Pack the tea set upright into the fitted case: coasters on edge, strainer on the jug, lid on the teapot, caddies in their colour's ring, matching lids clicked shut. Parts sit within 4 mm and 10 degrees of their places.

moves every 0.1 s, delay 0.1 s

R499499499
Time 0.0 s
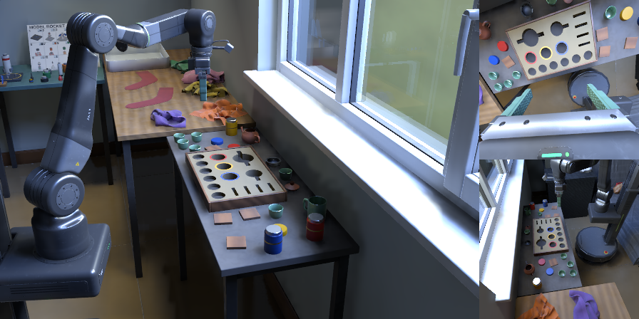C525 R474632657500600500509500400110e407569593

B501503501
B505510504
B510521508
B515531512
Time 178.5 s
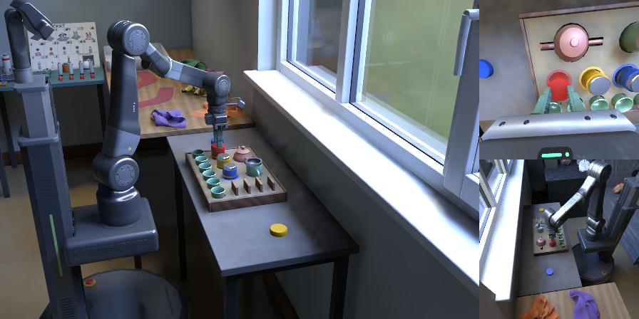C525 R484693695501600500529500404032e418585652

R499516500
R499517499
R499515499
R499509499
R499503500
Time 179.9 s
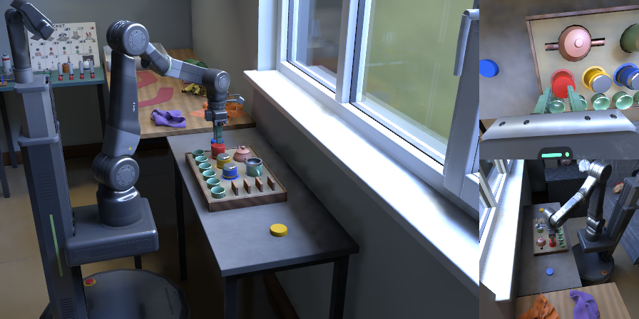C525 R483689701501600499529499404032e417585654

R497496549
R496501550
R496506549
R497510549
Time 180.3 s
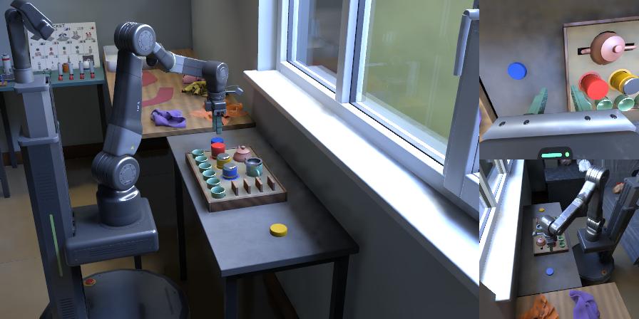C525 R481689723500600499529499404066e422589666

R497514547
R497518545
R497524541
R497529534
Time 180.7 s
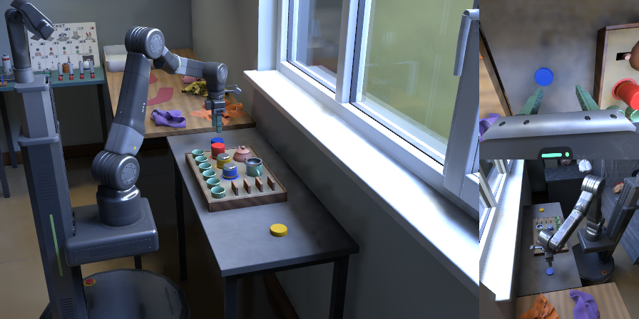C525 R480697743500600498529498404066e426596681

R498525521
R499517508
R500508501
R500502499501500500500
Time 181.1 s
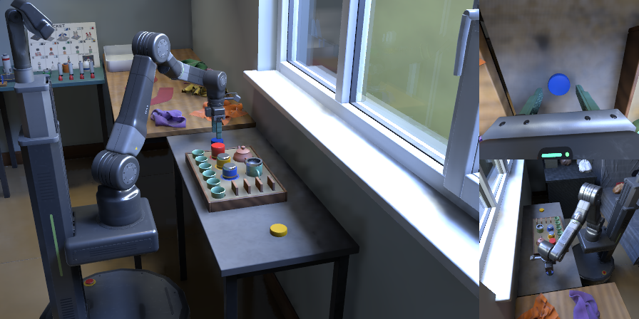C525 R479706749500600499529499404066e428600688

hold
R499499499
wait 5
R500499498
hold
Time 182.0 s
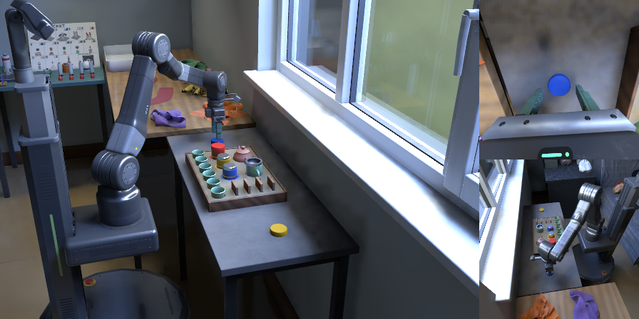C525 R479706749500600499529499404066e428600688

R499499499
hold
hold
R500505499
R501512500
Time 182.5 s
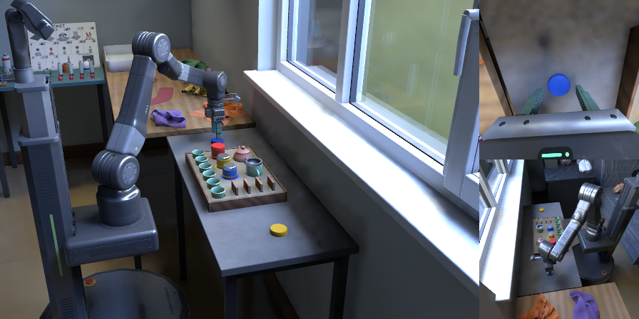C525 R479706749500600500529500404066e429600688

R500515500
R500513499500500500474
R499507498
R500502499
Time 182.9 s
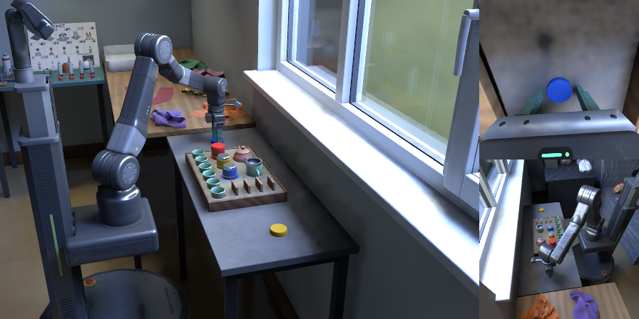C525 R479712749500600499529499404066e430602690

hold
hold
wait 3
R499491498
R500481495
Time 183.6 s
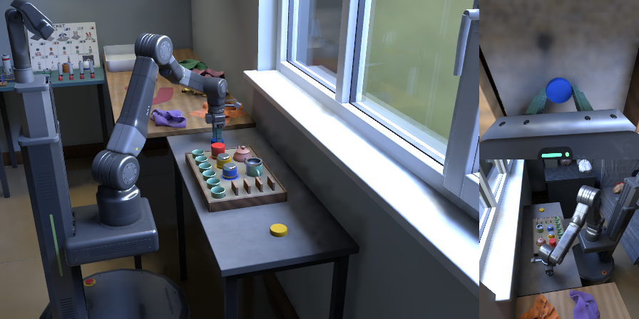C525 R479711749500600499529499404050e430601690

R502471483
R504467470
R506469460
R506475455
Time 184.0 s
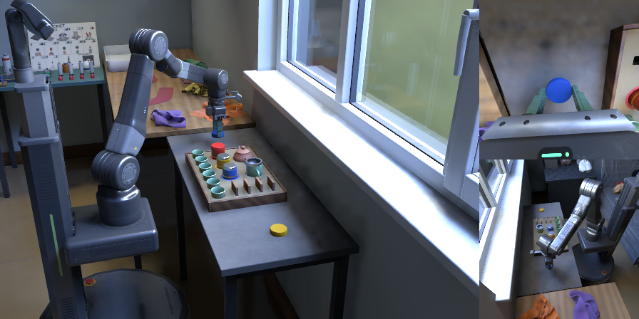C525 R481698738500600500529500404050e427594678

R507479452
R507482452
R507484451
R507486451
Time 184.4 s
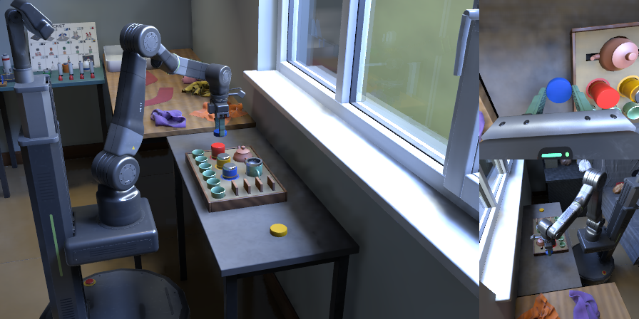C525 R485690717500600500529500404050e423588663

R507487450500501500500
R507489450
R507490450
R508492450
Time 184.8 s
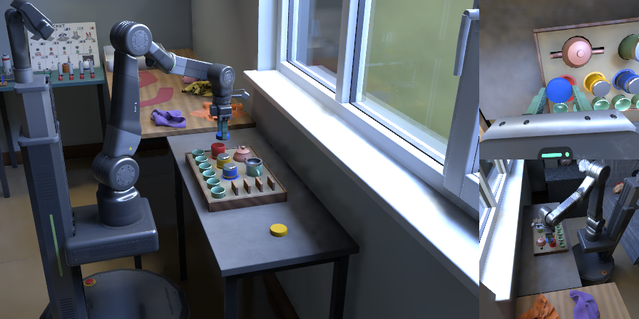C525 R488685695500600500528500404050e418585651

R508493449
R508495449
R508498449
R508501450
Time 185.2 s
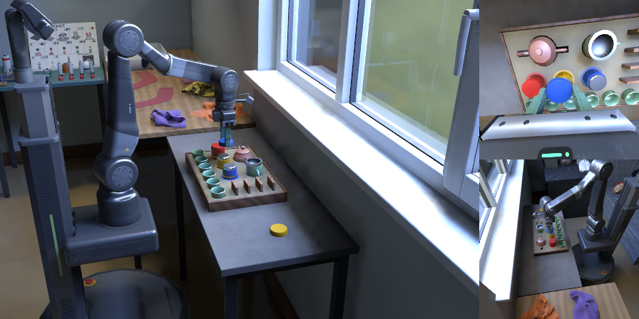C525 R492683673500600501528501404050e415583644

R507507451
R507513456
R505515471
R503514486
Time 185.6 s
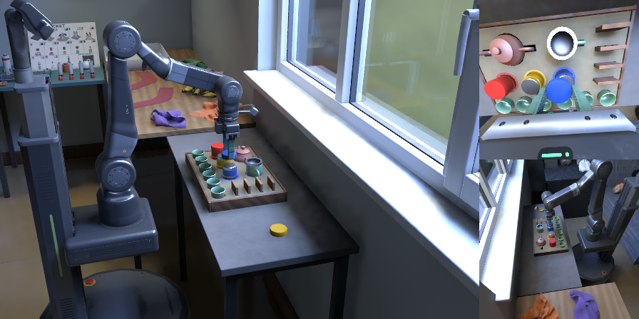C525 R495688655500600500528501404050e416583641

R501509496
hold
hold
R499499500
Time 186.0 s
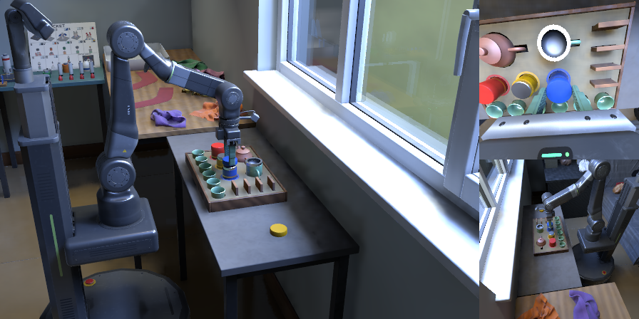C525 R495690654500600500528500404050e417584642

hold
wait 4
R500500501
hold
hold
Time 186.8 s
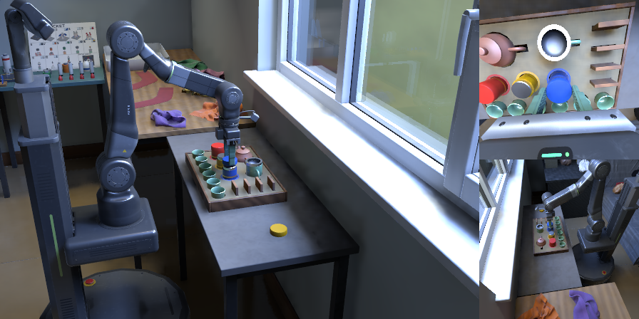C525 R495690654500600500528500404050e417584642

hold
R499503500
R499507500499500500500
R499507500
R499506500
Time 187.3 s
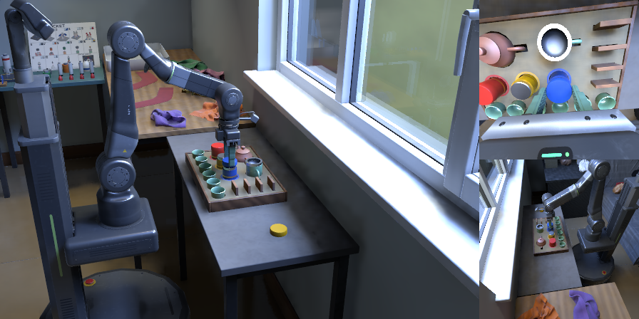C525 R495692654500600499528499404050e418584642

R499506499
R500506500500500500511
R500504500
hold
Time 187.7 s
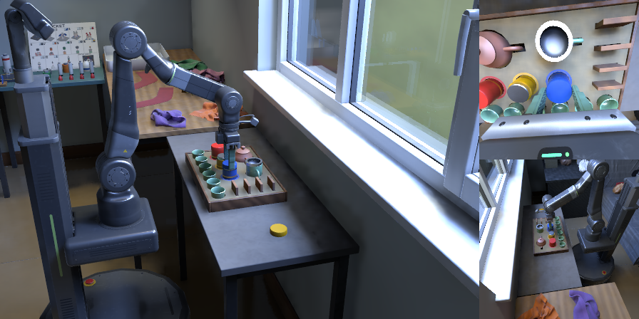C525 R495695654500600499528499404051e420584643

hold
R499498500
R499493500
R500489500
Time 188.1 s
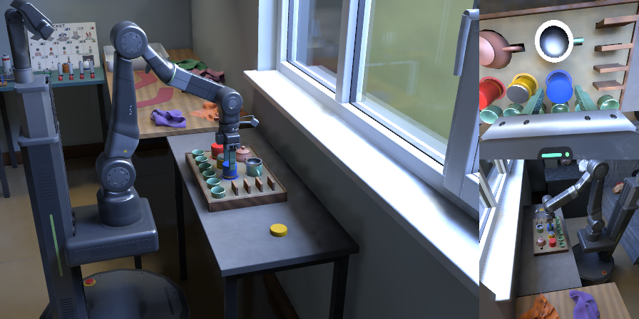C525 R495694654500600499528499404061e419584642

R500491500
R500495500
R501497500
hold
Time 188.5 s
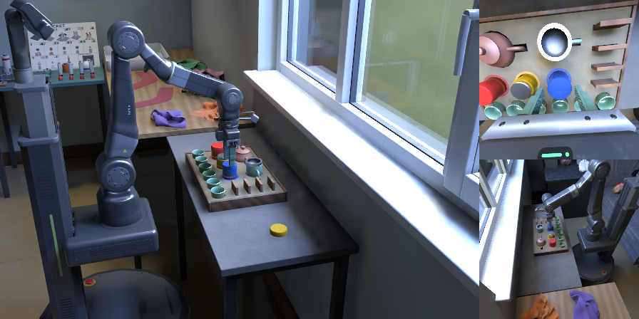C525 R495691654500600499528499404061e418584642

hold
R499500500501500500471
hold
hold
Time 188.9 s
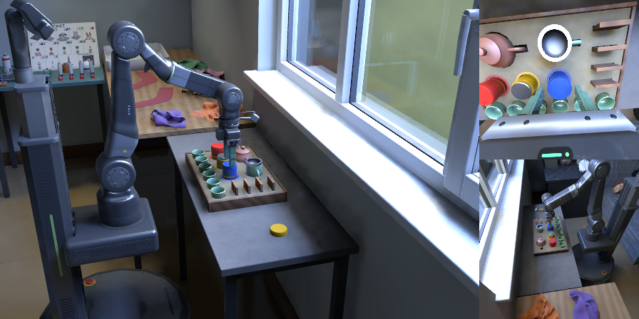C525 R495691654500600500528500404061e418584642

hold
hold
hold
R500500500
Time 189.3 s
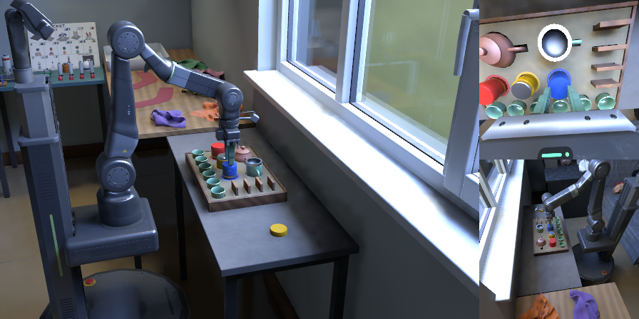C525 R495691654500600500528500404032e418584642

R500503500
R500506500
R499505500
hold
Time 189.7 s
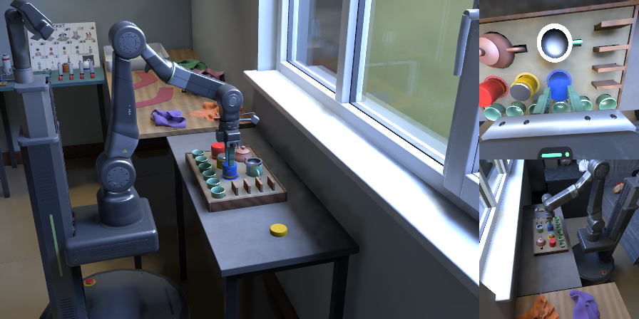C525 R495693654500600500528500404032e419584642

hold
R499507499
R499511499499500500500
R499514499
R499516499
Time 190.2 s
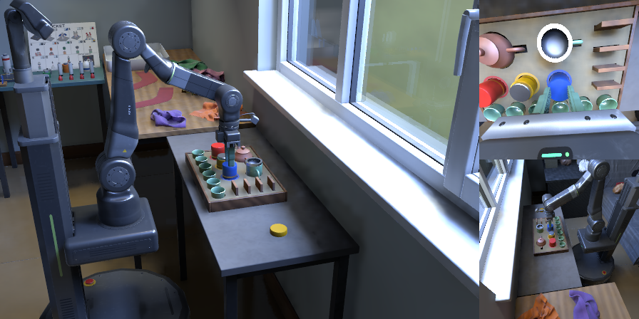C525 R495693654501600500528499404032e419584642

R499517499
R499516499
R499509499
R499503499
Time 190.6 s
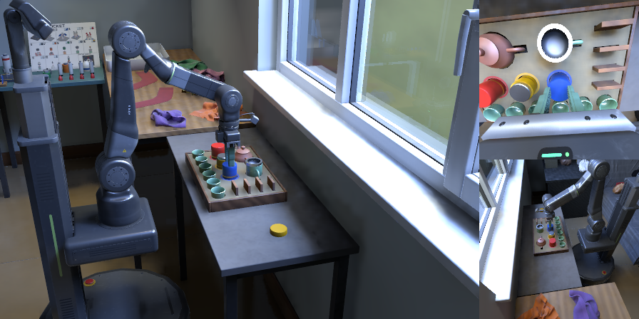C525 R495693654501600500528500404032e419584642

R499502499
hold
hold
R501494494
R505488487
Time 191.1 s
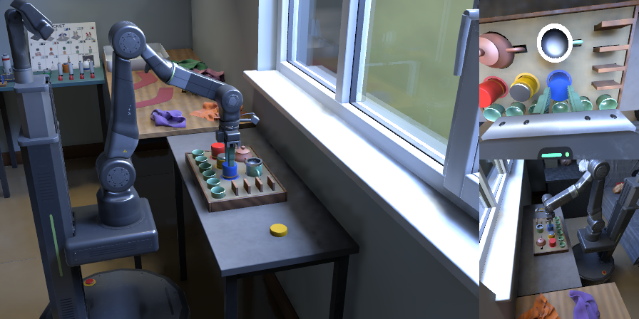C525 R496692653500600499528499404032e418584642

R513487473
R519492459500500500533
R522497452
R523501451
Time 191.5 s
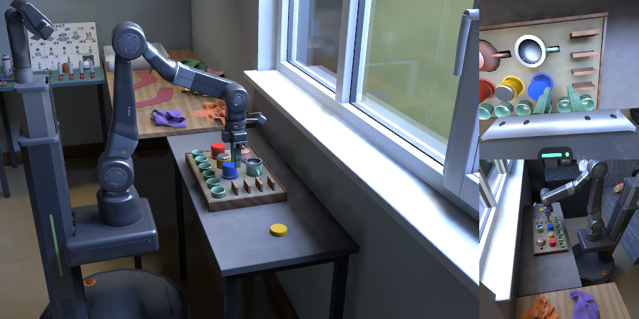C525 R503688637500600500528500404032e423584639

R523504452
R523506452
R523507452
R523508453499499500500
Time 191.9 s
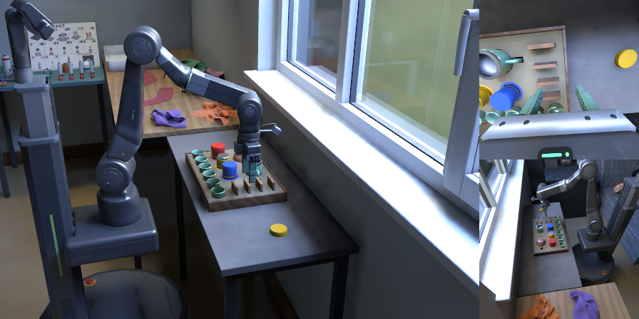C525 R514690616500600500528500404065e435588635

R522510453
R522511453
R522512454
R522513454
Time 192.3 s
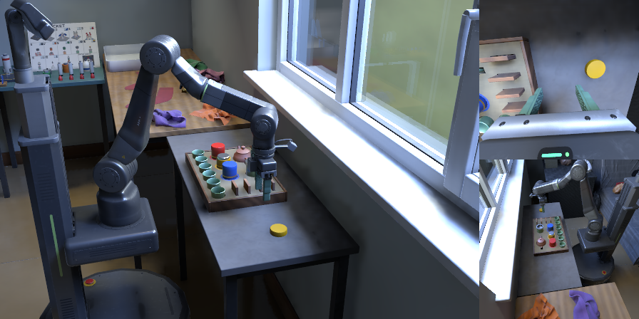C525 R525695596500600500529500404065e449594627

R520516456
R518519460
R513517472
R507513486
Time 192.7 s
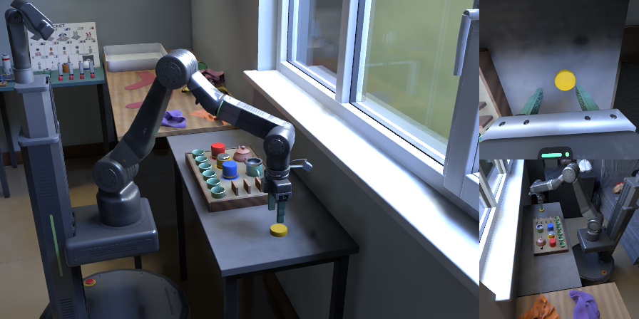C525 R533703579499600500529500404065e460602618

R501506496
hold
R499499500
hold
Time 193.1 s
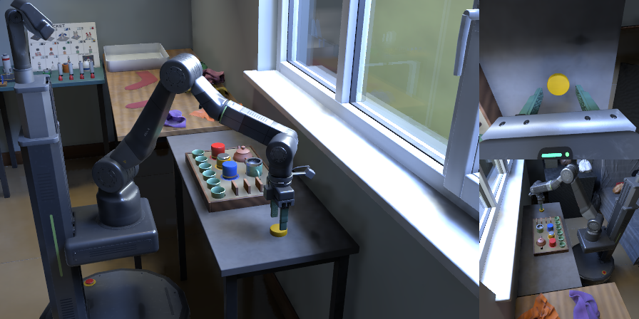C525 R533705577500600499529499404065e462603617

hold
hold
hold
R499499501
R499499502
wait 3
R499506502
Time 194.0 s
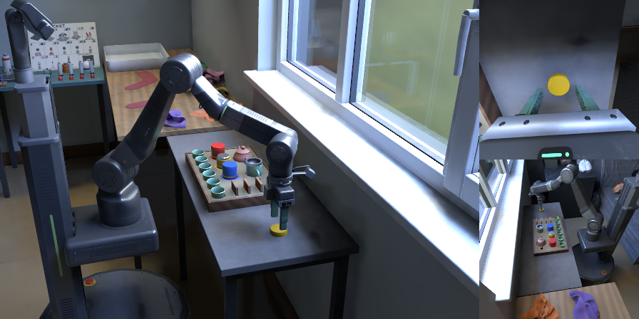C525 R533705578500600499529499404065e462603617

R499513503
R500515502501500499500
R499513501501500499475
R499508500
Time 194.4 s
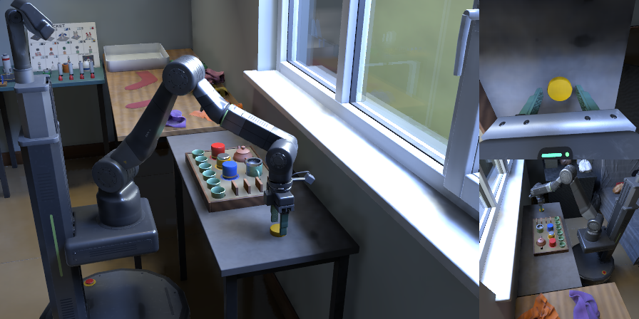C525 R534711578500600500529500404065e464604616

hold
hold
R499499501
hold
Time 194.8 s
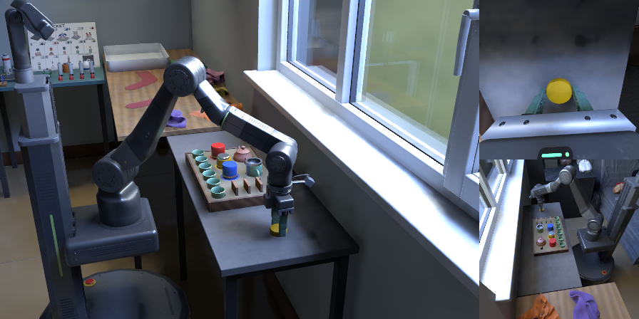C525 R534712578500600500529500404050e464605616

hold
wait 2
R499490501
R497480505
R491472518
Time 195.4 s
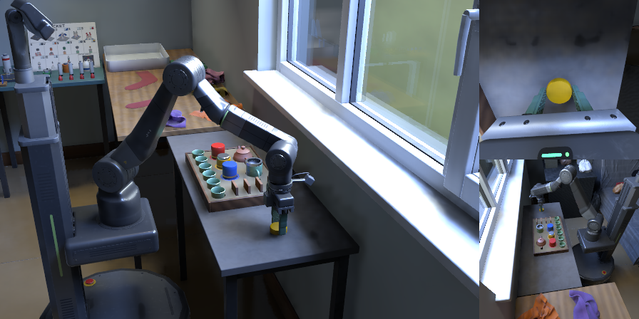C525 R533708579500600500529500404050e462603617

R485469532
R480472541
R478478546
R478483547
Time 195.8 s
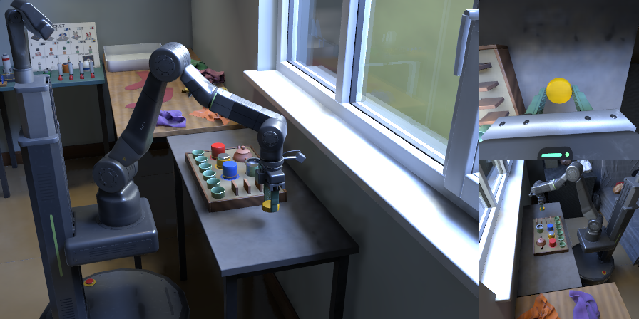C525 R526697596501600500529499404050e449594626

R478486548
R478488548
R478489549
R478490549
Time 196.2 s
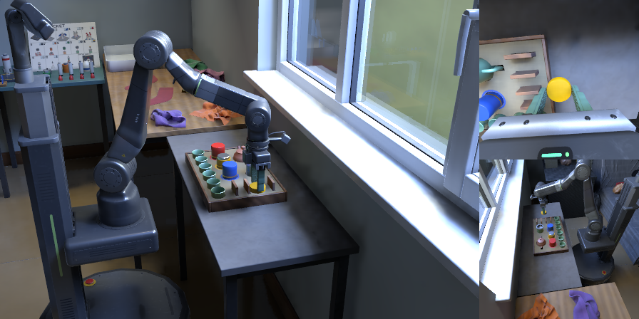C525 R516691617501600499528499404050e436588635

R477491549
R477493549
R478494549
R478495549
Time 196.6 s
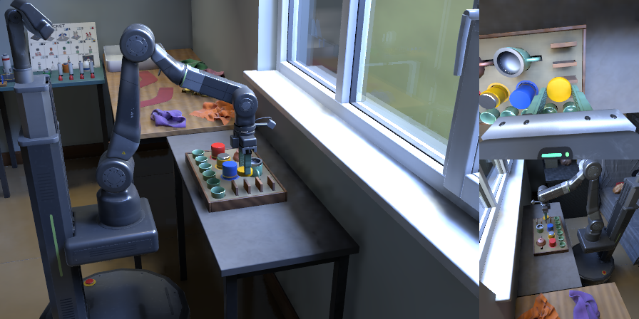C525 R506688638501600499528499404050e425585640

R478496549
R478497549
R478499549
R478503549
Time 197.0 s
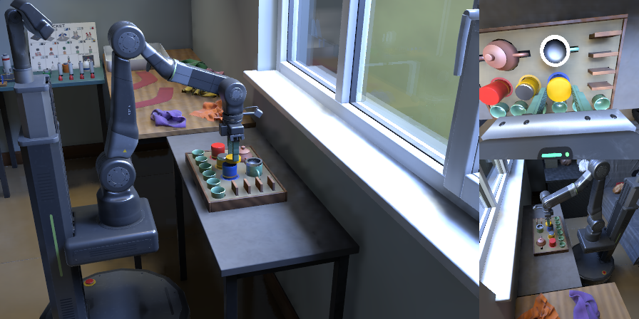C525 R496687660501600499528499404050e417584642

R479506545
R486508532
R493509518
R497506507
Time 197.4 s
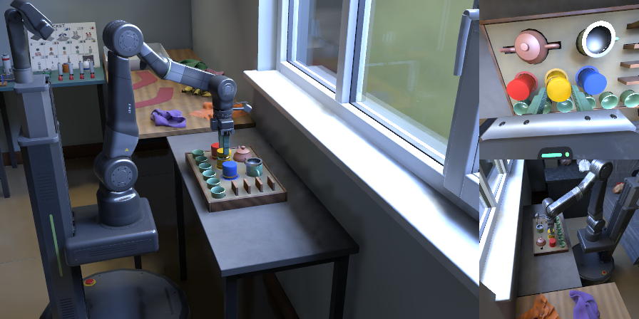C525 R489691674501600500529499404050e416584645

R499502502500501500500
hold
R501499500500500500500
hold
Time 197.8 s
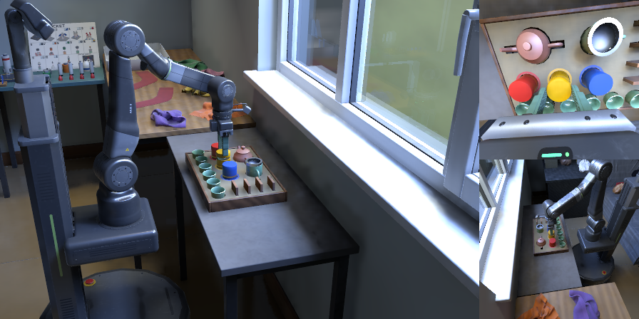C525 R489691675500600500528499404050e416584646

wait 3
R499500499
R500501499
R500500499
hold
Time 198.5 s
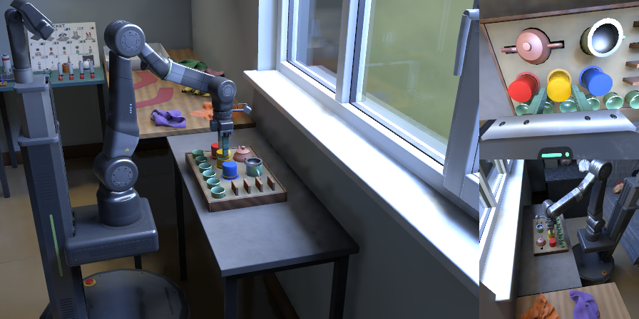C525 R489691674500600500528499404050e416584646

hold
hold
R501502500
R502504500
R501505499
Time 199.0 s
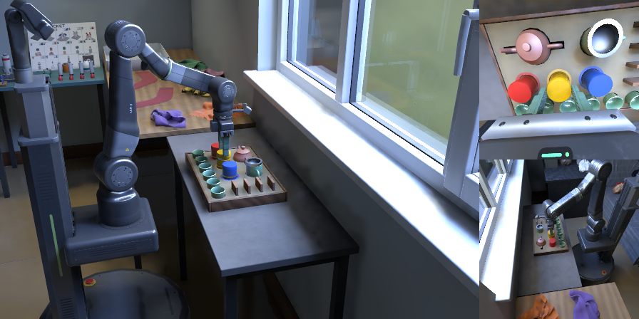C525 R490692674500600499528499404050e417584646

R501506499
R500508500
R500509500500500500511
hold
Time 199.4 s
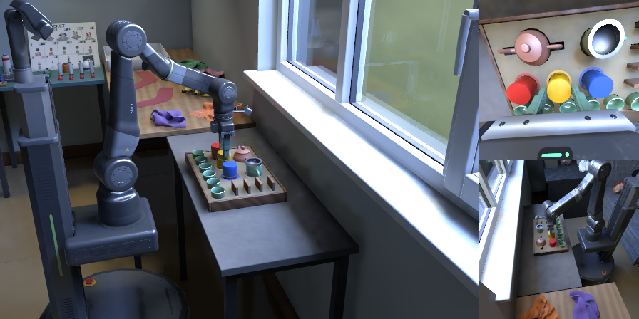C525 R490693674500600500528500404050e418584646

hold
hold
hold
hold
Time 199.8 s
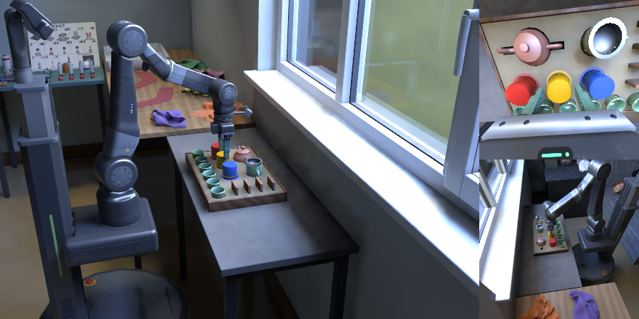C525 R490695674500600500528500404061e419584647

R499498499
R499493499
R499489500
R499490500
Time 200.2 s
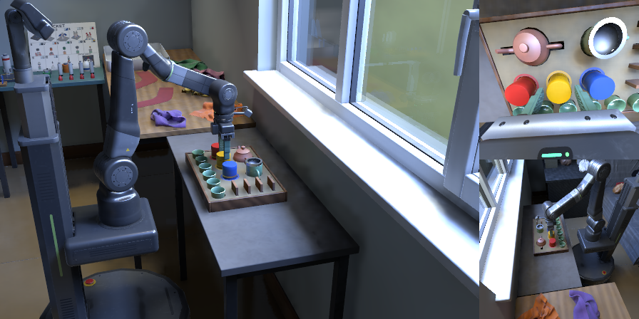C525 R490693674500600500528500404061e417584646

R498494499
hold
hold
R500500500500500500471
hold
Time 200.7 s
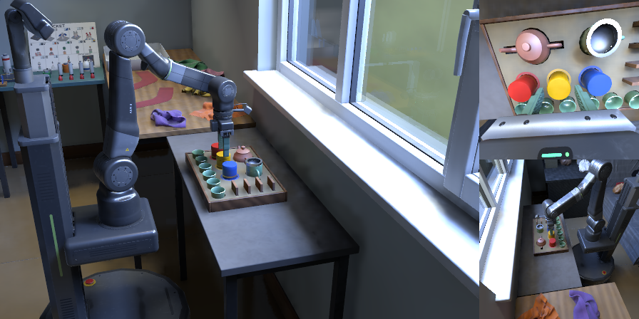C525 R489691674500600500528500404061e416584645

hold
hold
hold
hold
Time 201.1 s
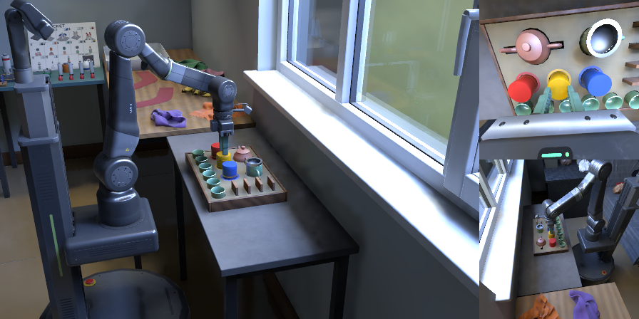C525 R490691674500600500528500404032e416584646

hold
R500503500
R500507500
hold
R499501499
hold
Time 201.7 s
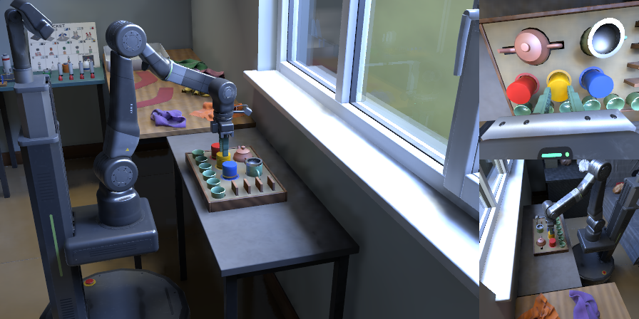C525 R490693674500600500528500404032e417584646

hold
R499507500
R499511500499500500500
R499514499
R499516499
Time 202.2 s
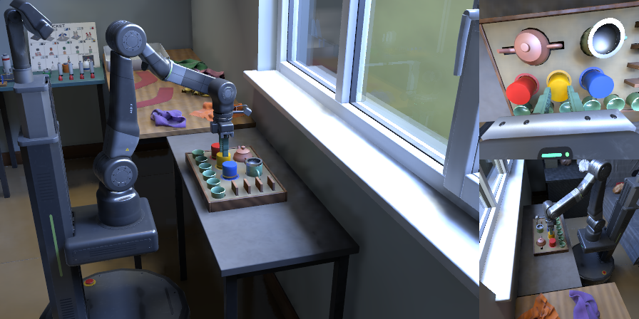C525 R490693674501600500528499404032e417584646

R499517499
R499516499
R498509499
R498503499
R499502499
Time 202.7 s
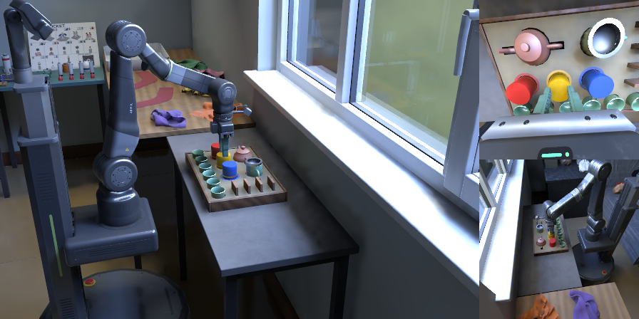C525 R490693674501600500528500404032e417584646

hold
hold
R497494498
R495485496500500498540
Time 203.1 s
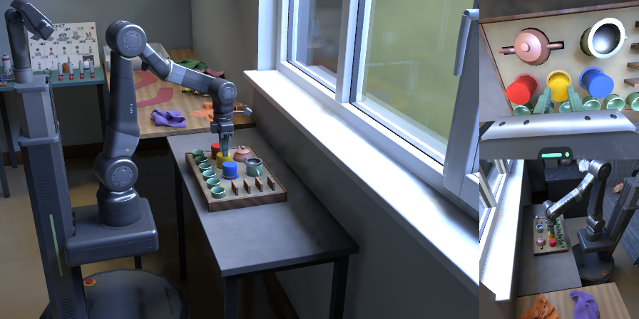C525 R489692674500600499528499404032e416584646

R492475491502500491540
R488469486504499485540
R485468483506499481540
R485471484506500480540
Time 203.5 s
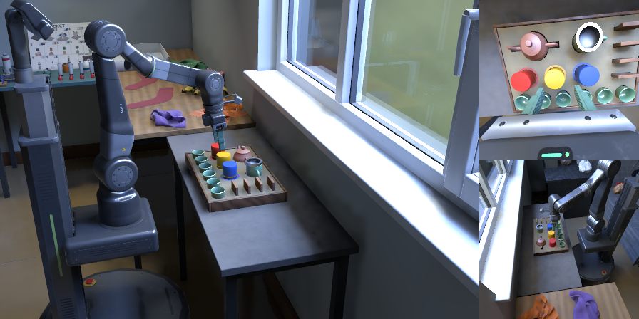C525 R485680669520598506528500404072e397582632

R488478489503500487500
R492487494501500494500
R497495497
hold
